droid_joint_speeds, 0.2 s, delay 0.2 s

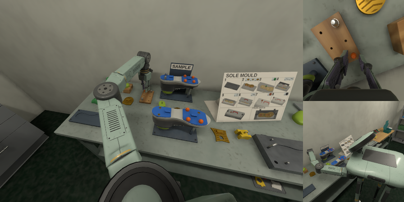R joints -20 95 88 58 87 94 12, 879 -101 848, 0 1 -100, 77 64 0, 30. Torso joints 619. Base. Head -12 45. Camera 236 -17 1351, 69 -15 -71, -21 -98 0

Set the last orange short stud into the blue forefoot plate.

[0.00, -0.01, 0.01, 0.00, 0.01, -0.01, 0.00, 0.75, 0.000, 0.000, 0.000, 0.00, 0.00, 0.00]
